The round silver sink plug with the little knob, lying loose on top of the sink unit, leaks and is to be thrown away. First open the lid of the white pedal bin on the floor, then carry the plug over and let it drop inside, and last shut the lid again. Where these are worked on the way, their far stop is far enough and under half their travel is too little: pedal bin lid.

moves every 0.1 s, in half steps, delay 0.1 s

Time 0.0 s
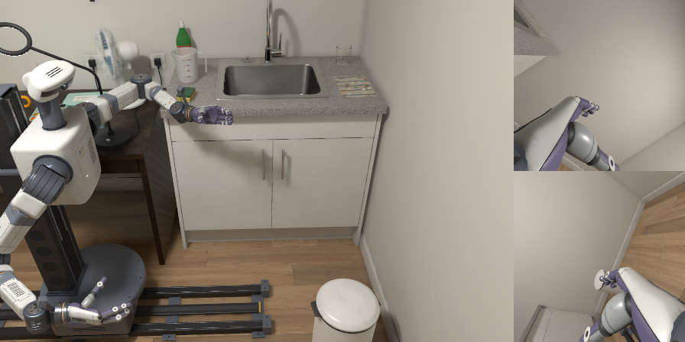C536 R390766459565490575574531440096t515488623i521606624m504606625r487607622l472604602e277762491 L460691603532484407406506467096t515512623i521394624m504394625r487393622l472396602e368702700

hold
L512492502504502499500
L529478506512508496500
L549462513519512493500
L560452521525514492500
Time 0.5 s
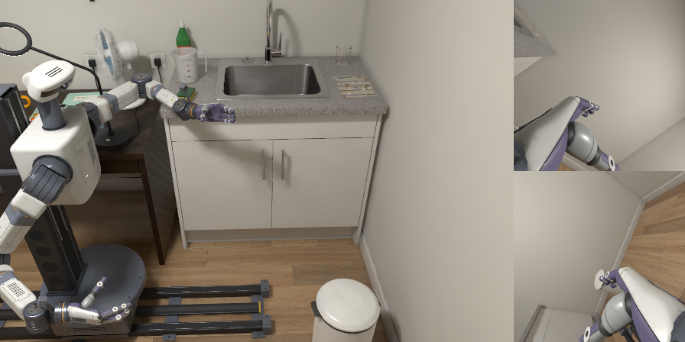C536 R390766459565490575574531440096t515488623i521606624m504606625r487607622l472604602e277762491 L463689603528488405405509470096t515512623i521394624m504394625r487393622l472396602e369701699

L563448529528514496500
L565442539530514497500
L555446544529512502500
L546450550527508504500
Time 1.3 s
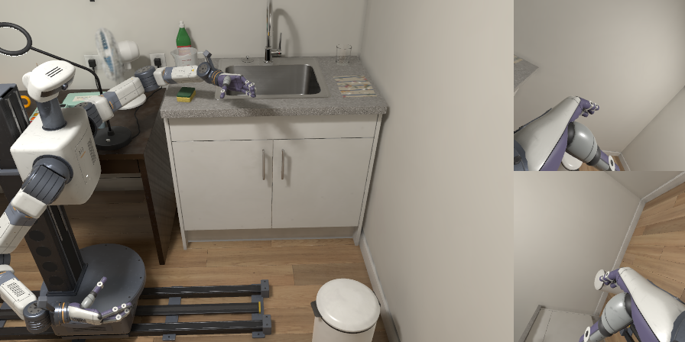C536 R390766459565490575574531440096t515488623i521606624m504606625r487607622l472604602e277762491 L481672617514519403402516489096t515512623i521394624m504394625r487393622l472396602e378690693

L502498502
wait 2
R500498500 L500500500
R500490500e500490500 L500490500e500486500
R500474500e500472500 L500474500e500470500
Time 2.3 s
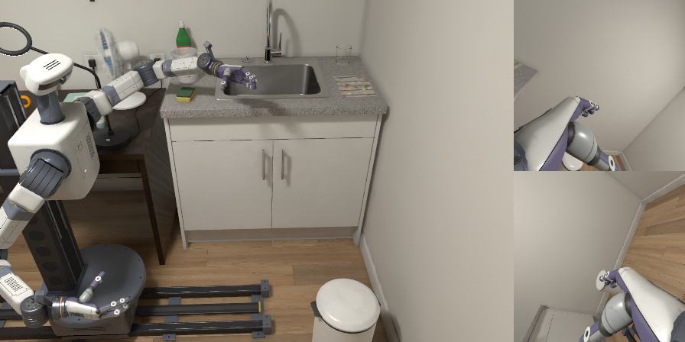C536 R390758459565490575574531440096t515488623i521606624m504606625r487607622l472604602e277755491 L482663619514521403402515489096t515512623i521394624m504394625r487393622l472396602e378681693

R500454500e500454500 L500452498e502454500
R500458500e500456502 L500458500e500456500
R500470500e503462504 L500472500e498464502
hold
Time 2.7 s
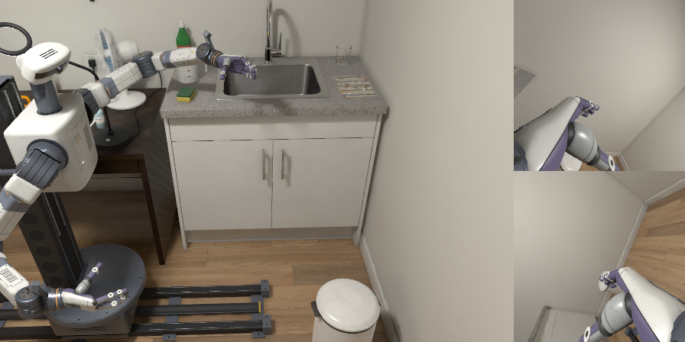C536 R390748459565490575574531440096t515488623i521606624m504606625r487607622l472604602e277746491 L482653619514521403402515489096t515512623i521394624m504394625r487393622l472396602e378672693

hold
R500502500
hold
hold
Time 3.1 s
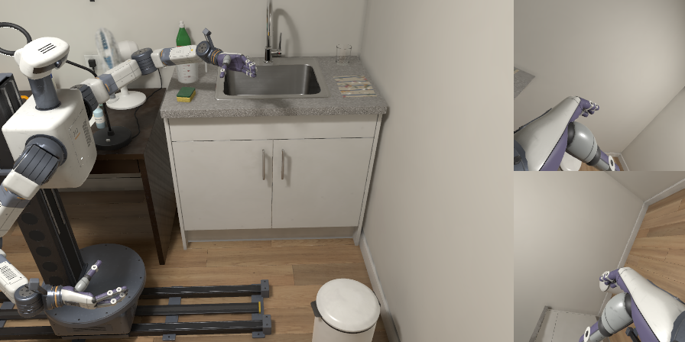C536 R390747459565490575574531440096t515488623i521606624m504606625r487607622l472604602e277744491 L482652619514521403402515489096t515512623i521394624m504394625r487393622l472396602e378670693

L500498500
B503500502
B509500508
B517500515
B525500522
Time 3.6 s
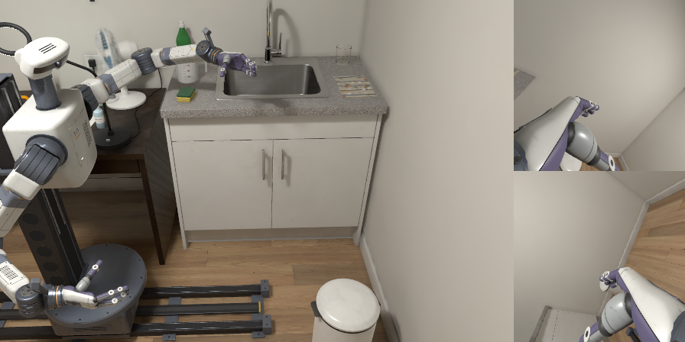C536 R391747459565490575574531441096t515488623i521606624m504606625r487607622l472604602e279744491 L482652619514521403402515489096t515512623i521394624m504394625r487393622l472396602e378670693

B533499528
B540498534
B547497540
B554496546
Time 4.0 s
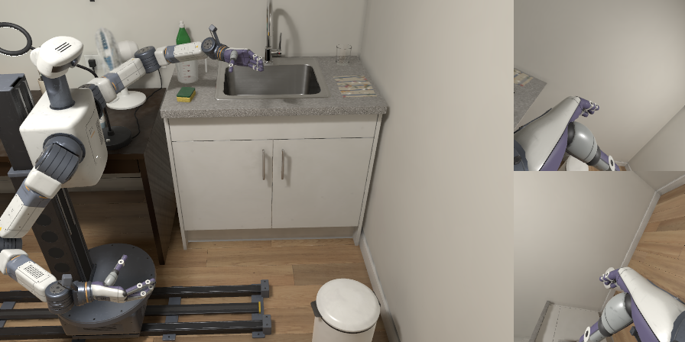C536 R412747466558490580579531447096t515488623i521606624m504606625r487607622l472604602e298744489 L491652633522521405403515481096t515512623i521394624m504394625r487393622l472396602e381670698

B558493549
B563490553
B567487556
B570484560
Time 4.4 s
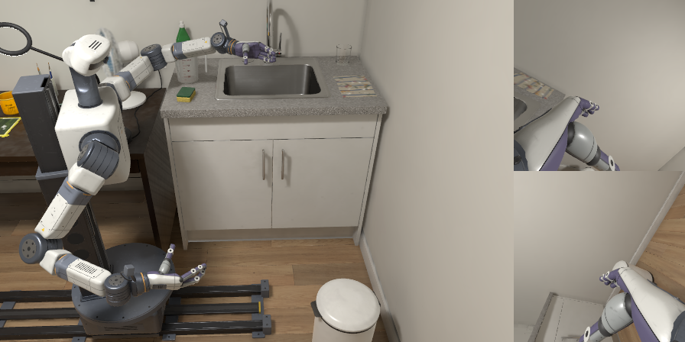C536 R444747478548490587584531457096t515488623i521606624m504606625r487607622l472604602e333744486 L502652653534521408406515469096t515512623i521394624m504394625r487393622l472396602e386670705

B571481560
B571477561
B570473562
B568471561
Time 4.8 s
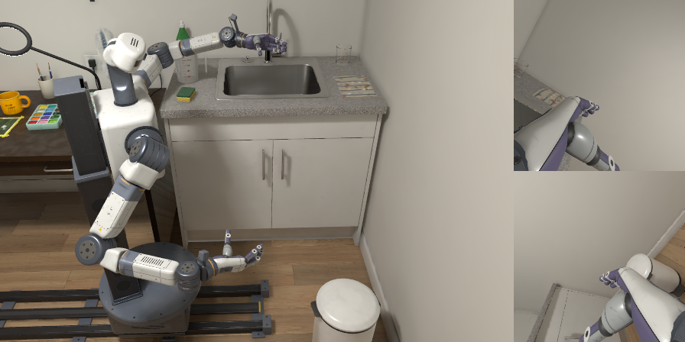C536 R494747499531490595591531474096t515488623i521606624m504606625r487607622l472604602e378744485 L517652682551521416414515452096t515512623i521394624m504394625r487393622l472396602e393670710

B564470558
B560468556
B555468553
B550468550
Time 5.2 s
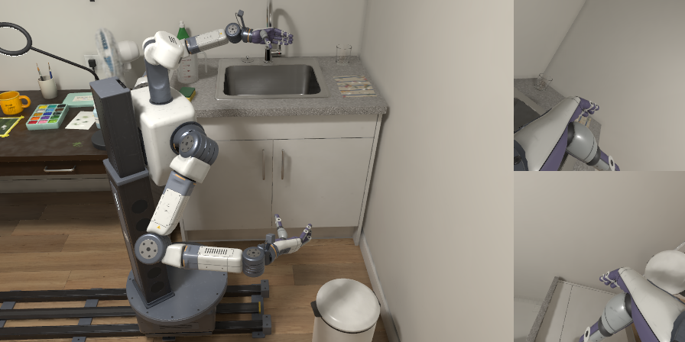C536 R534747520514490598594531490096t515488623i521606624m504606625r487607622l472604602e422744486 L526652704564521426423515438096t515512623i521394624m504394625r487393622l472396602e398670710

B543470545
B536473539
B530476533
B524480528
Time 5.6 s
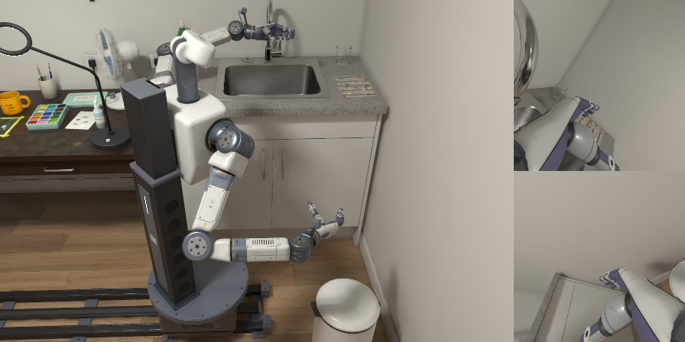C536 R562747537501490599595532502096t515488623i521606624m504606625r487607622l472604602e455744489 L530652719573521435432515428096t515512623i521394624m504394625r487393622l472396602e402670708

B518484522
B512489514
B506494507
hold
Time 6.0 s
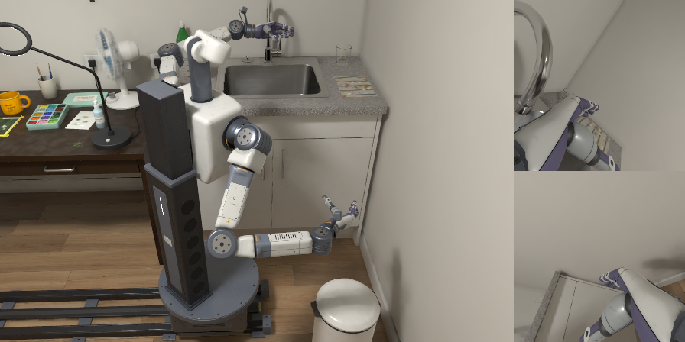C536 R575747546494490599595532509096t515488623i521606624m504606625r487607622l472604602e471744491 L530652725577521440437515424096t515512623i521394624m504394625r487393622l472396602e404670706

hold
hold
hold
hold
